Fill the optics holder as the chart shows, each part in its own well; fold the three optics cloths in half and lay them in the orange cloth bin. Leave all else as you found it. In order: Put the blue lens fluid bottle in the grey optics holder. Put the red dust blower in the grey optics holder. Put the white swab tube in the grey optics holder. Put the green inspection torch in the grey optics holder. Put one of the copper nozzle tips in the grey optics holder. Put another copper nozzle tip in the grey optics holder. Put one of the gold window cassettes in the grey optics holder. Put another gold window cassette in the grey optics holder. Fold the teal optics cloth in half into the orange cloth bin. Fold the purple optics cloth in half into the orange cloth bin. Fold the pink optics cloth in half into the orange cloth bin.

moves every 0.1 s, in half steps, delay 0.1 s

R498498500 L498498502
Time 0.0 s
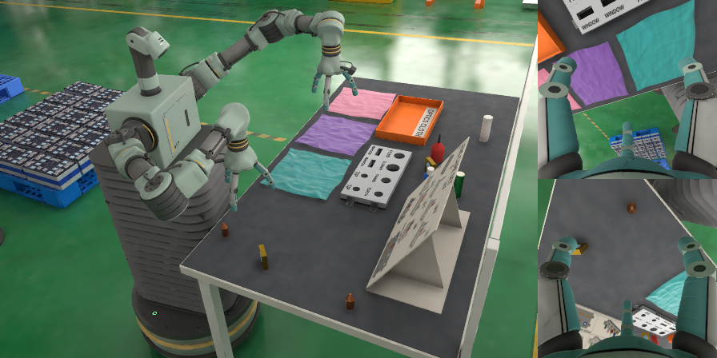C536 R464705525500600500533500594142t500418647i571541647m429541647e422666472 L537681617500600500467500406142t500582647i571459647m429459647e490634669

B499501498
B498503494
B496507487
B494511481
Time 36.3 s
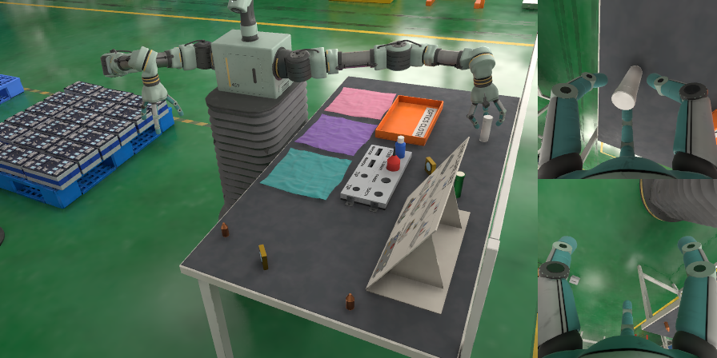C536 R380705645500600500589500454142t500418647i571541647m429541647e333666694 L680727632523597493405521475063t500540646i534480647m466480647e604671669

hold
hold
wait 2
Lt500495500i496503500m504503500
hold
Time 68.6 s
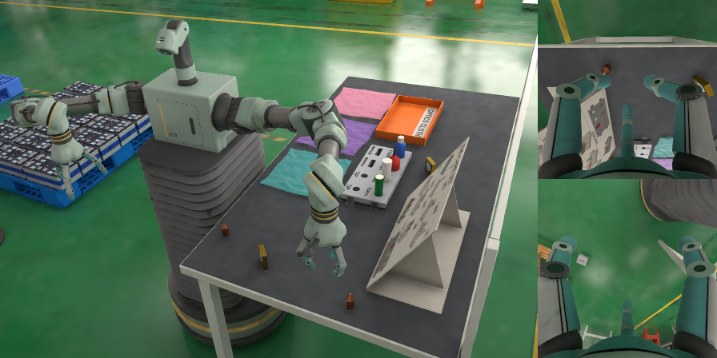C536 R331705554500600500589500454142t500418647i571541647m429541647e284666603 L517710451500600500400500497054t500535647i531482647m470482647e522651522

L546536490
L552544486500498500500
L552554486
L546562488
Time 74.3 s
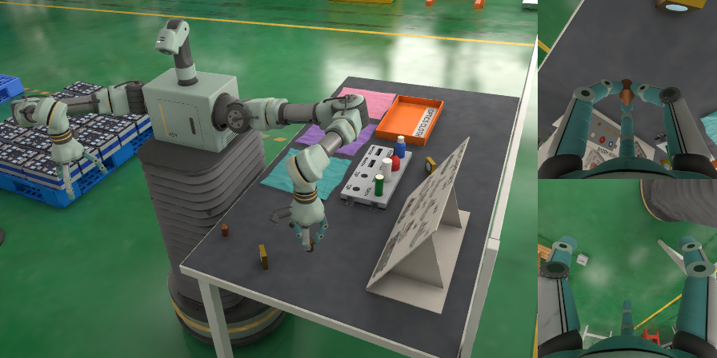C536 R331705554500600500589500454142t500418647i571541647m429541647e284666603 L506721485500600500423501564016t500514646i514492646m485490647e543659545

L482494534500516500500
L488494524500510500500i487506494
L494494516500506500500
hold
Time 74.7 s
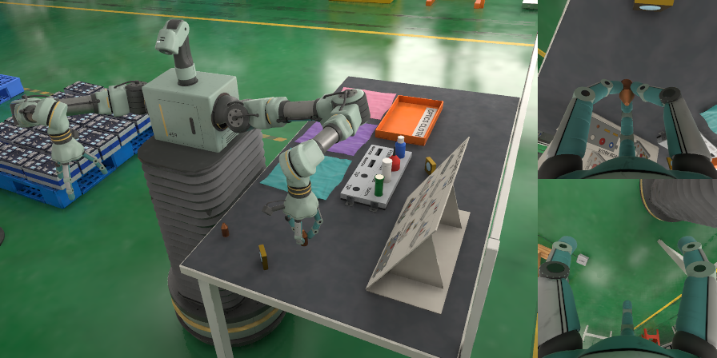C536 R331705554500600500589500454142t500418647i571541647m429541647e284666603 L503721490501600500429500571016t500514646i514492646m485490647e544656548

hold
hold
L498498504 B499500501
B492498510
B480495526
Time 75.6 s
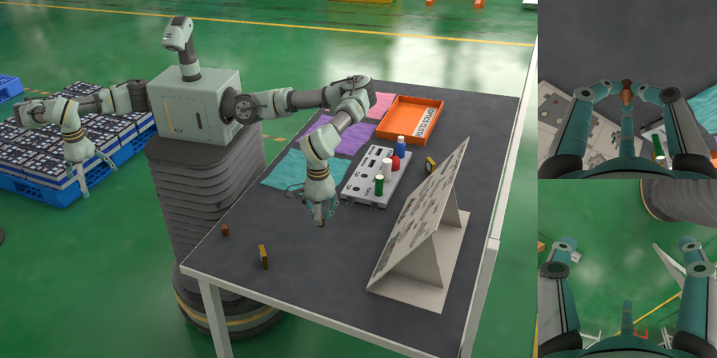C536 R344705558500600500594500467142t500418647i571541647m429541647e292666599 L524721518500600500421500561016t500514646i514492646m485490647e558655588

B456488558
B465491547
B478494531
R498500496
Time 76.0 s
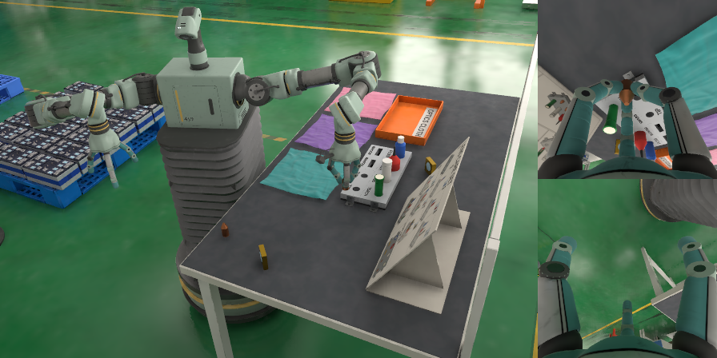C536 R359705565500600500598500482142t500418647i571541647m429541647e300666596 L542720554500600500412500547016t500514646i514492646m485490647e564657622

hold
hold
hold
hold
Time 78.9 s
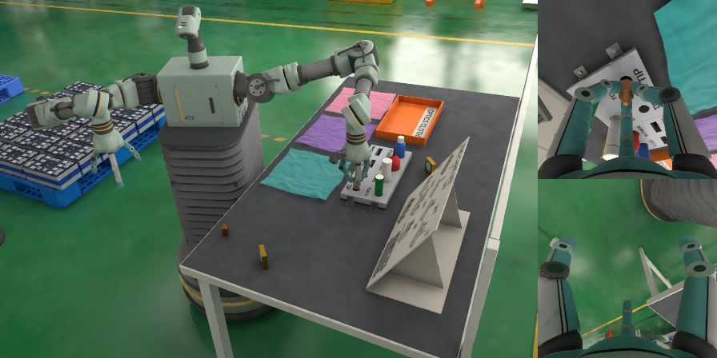C536 R359705564500600500599500483142t500418647i571541647m429541647e300666596 L550730562501600500412501547016t500513646i514492646m485490647e565653629

L498498502
L498504502502500502500
L498508502t501490495i486505493
L498510502t501490495
L498510502t501490495
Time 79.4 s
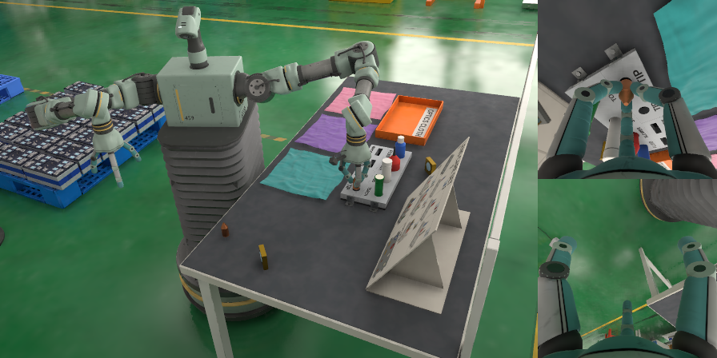C536 R359705564500600500599500483142t500418647i571541647m429541647e300666596 L550732562500600501412499547016t500513646i514491646m485490647e565654628

L500510502t501490495
L500510502t501490495i487506493
L500510502t501490495
L498510502t501490495
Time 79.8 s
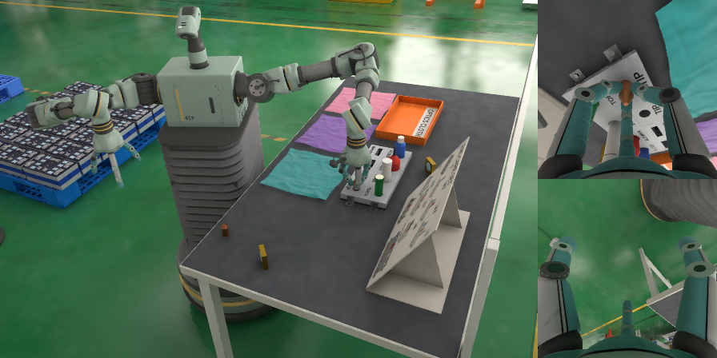C536 R359705564500600500599500483142t500418647i571541647m429541647e300666596 L550734562500600501411499547016t500513646i514491646m485490647e565655628

L498510502t501490495
L498508504t501490495
L498504504t501490495
Lt501490495m516509491
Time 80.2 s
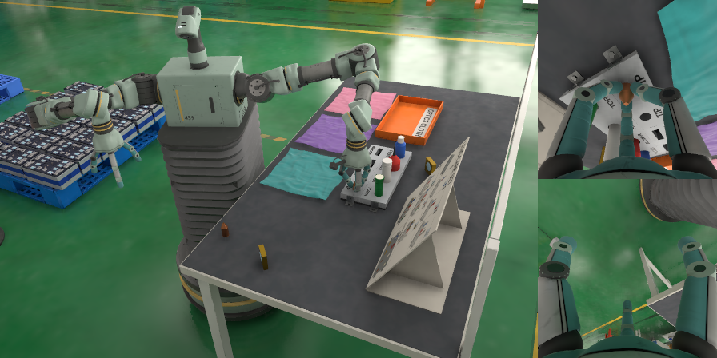C536 R359705564500600500599500483142t500418647i571541647m429541647e300666596 L550736562500600501412499547016t500513646i514491646m485490647e565656628

L498498502t501490495
Lt501490495
Lt501490495
Lt501490495
Lt501490495
Lt501490495i487505494
Lt501490495
L498498502t501490495
Lt501490495i488505494
Lt501490495
Lt501490495
Lt501490495
Lt501491495
L500500502t501493497i491504496m512507494
Lt500498499i497501499m504502498
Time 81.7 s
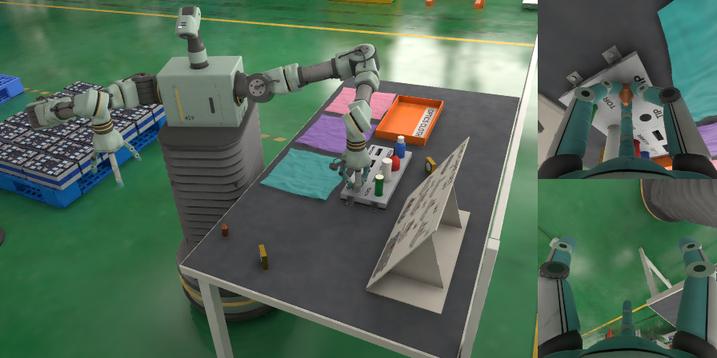C536 R359705564500600500599500483142t500418647i571541647m429541647e300666596 L550736562500600501411500547016t500514646i514491646m485490647e565656627

Lt500501500i501500500m499500500
Lt500502500i502499500m498499500
Lt500503500i503498500m497498500
Lt500504500i504497500m496497500
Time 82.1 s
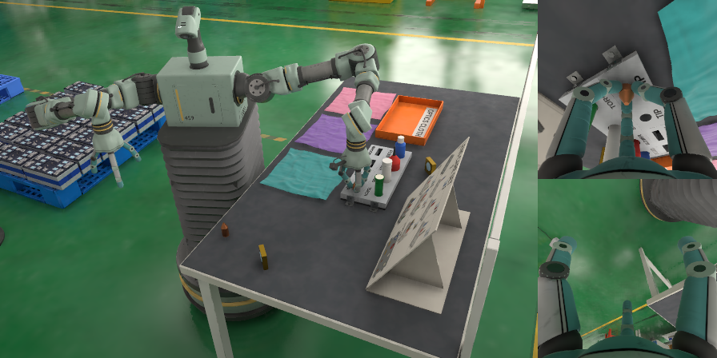C536 R359705564500600500599500483142t500418647i571541647m429541647e300666596 L550736562500600501412500547020t500516646i516491646m483489646e565656627

Lt500510500i508495500m493496500
L498498502t500511500i508495500m492496500
Lt500511500i508495500m492497500
Li506497501
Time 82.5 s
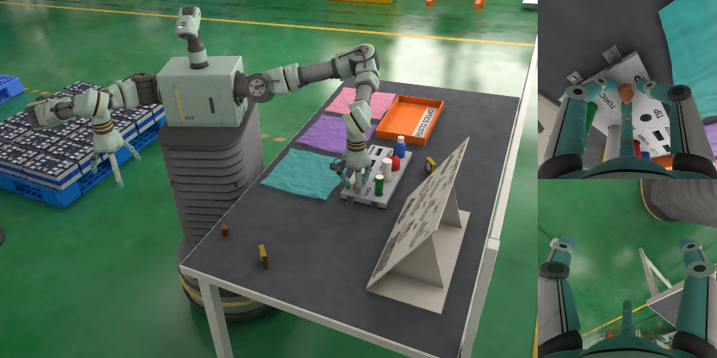C536 R359705564500600500599500483142t500418647i571541647m429541647e300666596 L550736562500600501412499547037t500526646i522487646m476486646e565656627

Lt500502500i502499501m499501500
Lt500497499i497502499m504503499
Lt500491498i491505497m510506497
Lt500488497i487508495m514508495
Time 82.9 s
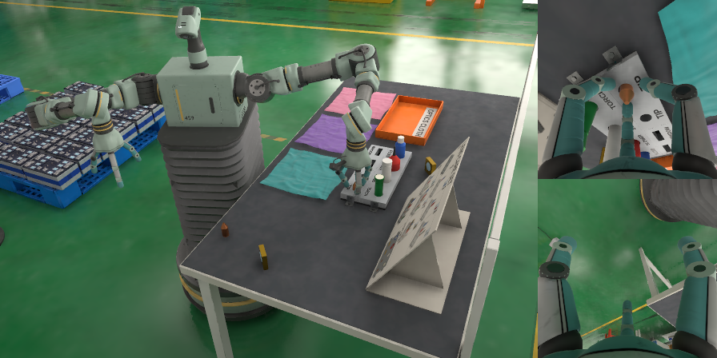C536 R359705564500600500599500483142t500418647i571541647m429541647e300666596 L550736562500600501412500547038t500527646i523487646m476487646e565656627

Lt500491497
Lt500493498i492505497m508504497
Lt500507503i508495504m493495504
Lt500509504i510494505m491494505
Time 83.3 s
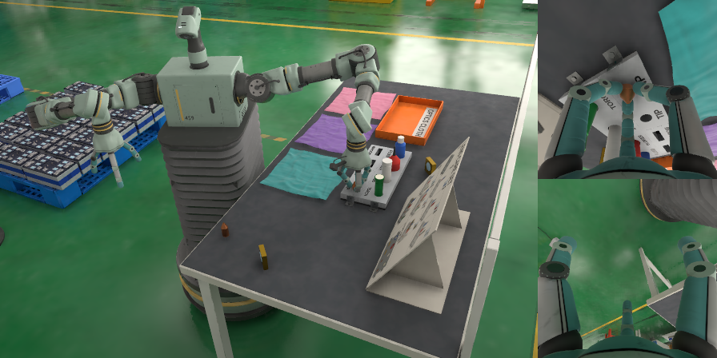C536 R359705564500600500599500483142t500418647i571541647m429541647e300666596 L550736562500600501412500547020t500518644i515492643m484491643e565656627

Lt500509504i510493505m490493505
Lt500503501i504497502m496498501
hold
hold
Lt500499500m501500500e504516500
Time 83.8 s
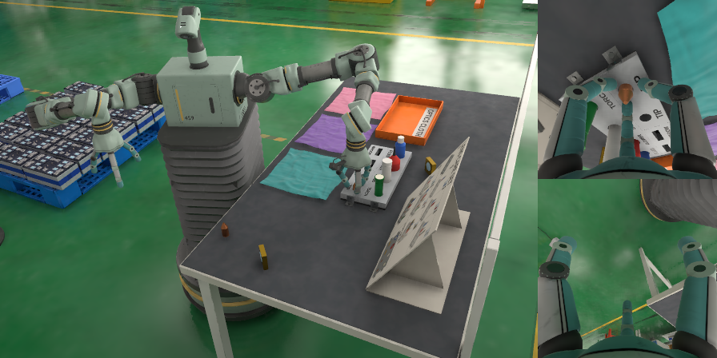C536 R359705564500600500599500483142t500418647i571541647m429541647e300666596 L550736562500600501412500547036t500526647i522487647m477487647e565656627

Lm501501500e506528500
Li501499501e508538502
L500500502e508542502
Lm501500500e508544502
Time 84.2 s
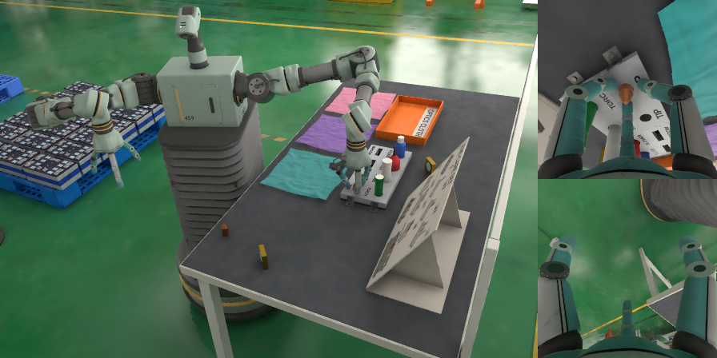C536 R359705564500600500599500483142t500418647i571541647m429541647e300666596 L550736562500600501412499547035t500525647i522487647m478487647e566660628

Le508546504
hold
Le506540500
Li501499500
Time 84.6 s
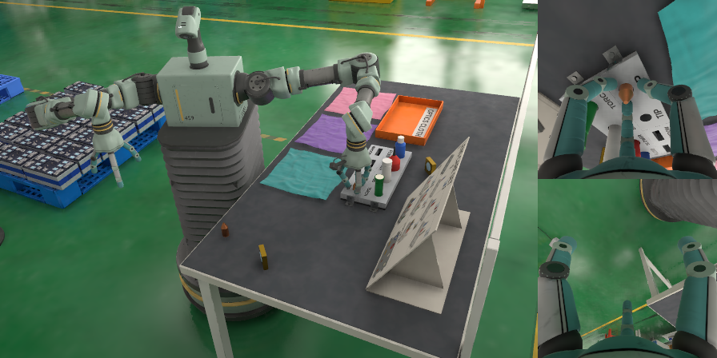C536 R359705564500600500599500483142t500418647i571541647m429541647e300666596 L550736562500600501412500547034t500525647i522488647m478487647e567666629

Le504536498
hold
Le502530494
Le502528494
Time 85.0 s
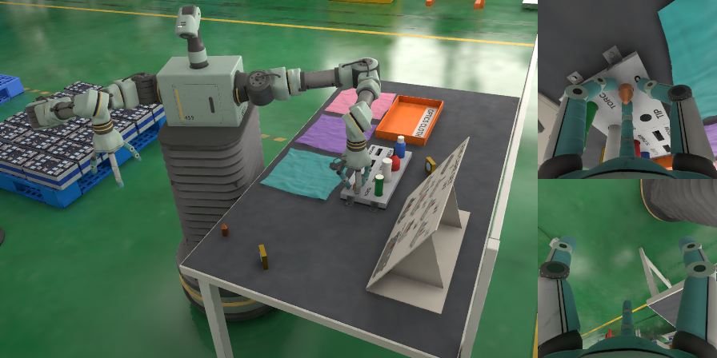C536 R359705564500600500599500483142t500418647i571541647m429541647e300666596 L550736562500600501412500547034t500525647i522488646m479487647e567670630

Li500499501e502530494
Le502528496
Lm499500500e502526496
Re502500498 Le500526496
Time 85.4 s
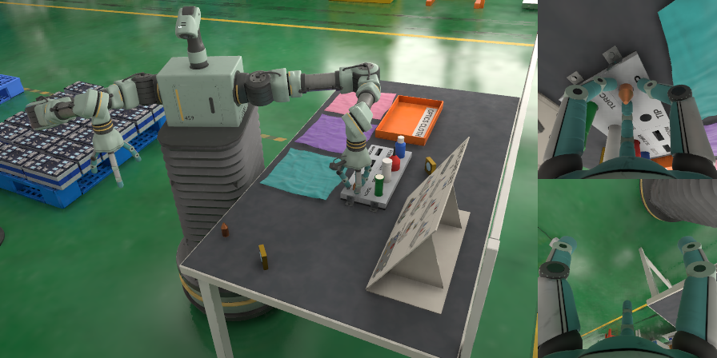C536 R359705564500600500599500483142t500418647i571541647m429541647e300666596 L550736562500600501412500547034t500525647i522488647m479487647e568673630

hold
Re500502498 Le500524496
L500492504t500508500i508494500m493496500
L500480504500500500500t500509500i510493500
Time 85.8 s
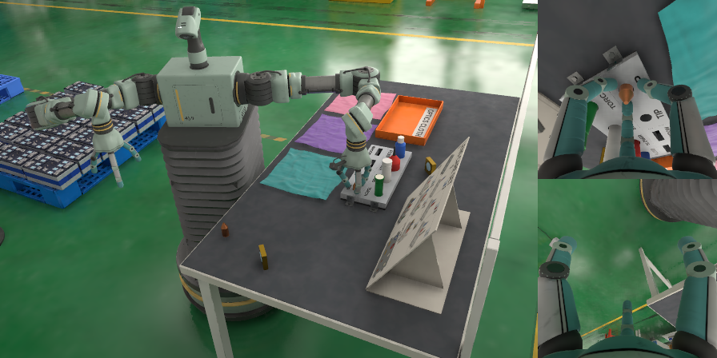C536 R359705564500600500599500483142t500418647i571541647m429541647e300666596 L550736562500600501412500547034t500525647i522488647m478487647e568678630

L498460502i510493500
L498438502498500500500i504498500m497498500
L484424498i500501500
L462418490i498502500
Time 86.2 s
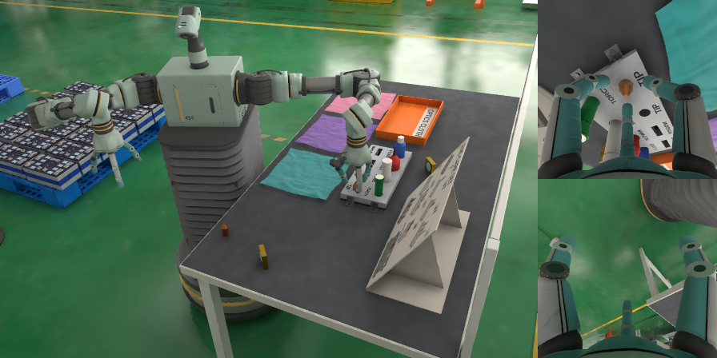C536 R359705564500600500599500483142t500418647i571541647m429541647e300666596 L550731562500600501412500547053t500533647i531481647m471484647e568678630

L434432479
L408456469
L392478463
L384490459
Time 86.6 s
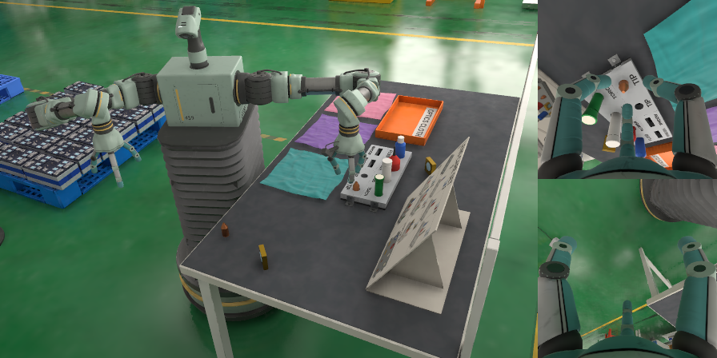C536 R359705564500600500599500483142t500418647i571541647m429541647e300666596 L540720559500600500412500547052t500534647i529483647m471483647e566676620

L382496459
L382498461
L382498461e463488400
L382498459498500500500e459482400
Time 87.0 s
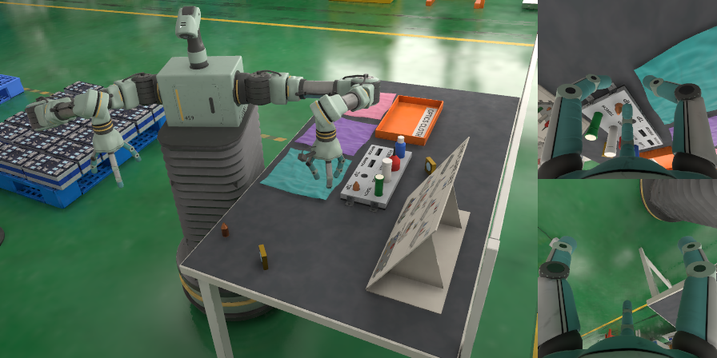C536 R359705564500600500599500483142t500418647i571541647m429541647e300666596 L522720552500600501412500547052t500534647i529483647m471483647e562675605

L382496459e451486394
L380496459e443486393
L380496461e437492393
L382498461
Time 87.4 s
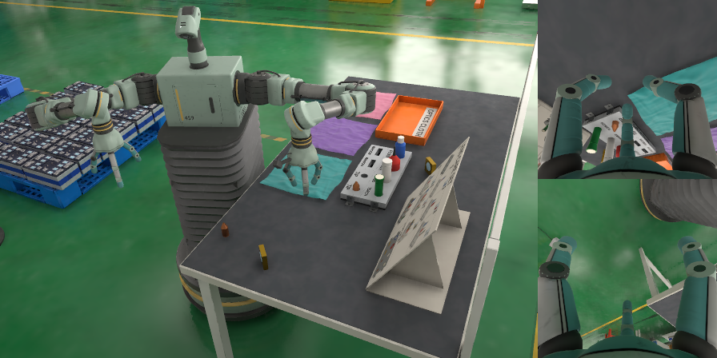C536 R359705564500600500599500483142t500418647i571541647m429541647e300666596 L503720545501600500412501547052t500534647i529483647m471483647e554672589

L382496459
L382498459
L382498459
L382498461
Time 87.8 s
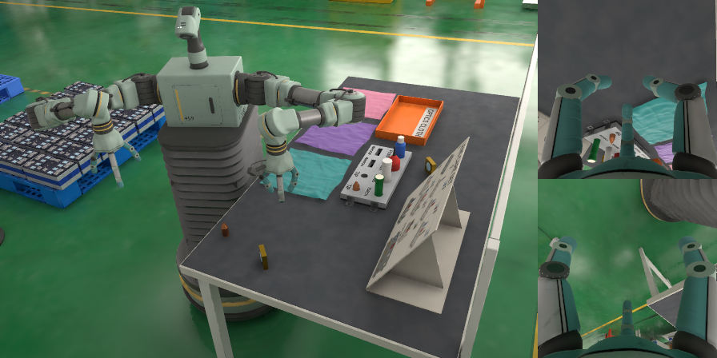C536 R359705564500600500599500483142t500418647i571541647m429541647e300666596 L485720538501600500412501547052t500534647i529483647m471483647e542672573

L382498461
L382498459
L382498459
L382498459
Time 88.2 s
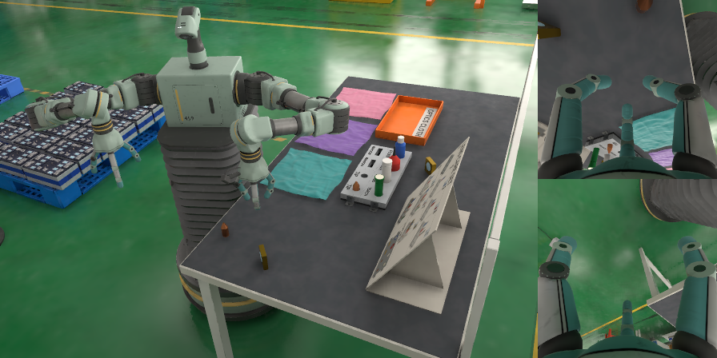C536 R359705564500600500599500483142t500418647i571541647m429541647e300666596 L467720532501600500412501547052t500534647i529483647m471483647e527671561

L386510461
L396530465
L418552473
Re502500498 L450570484e452554478
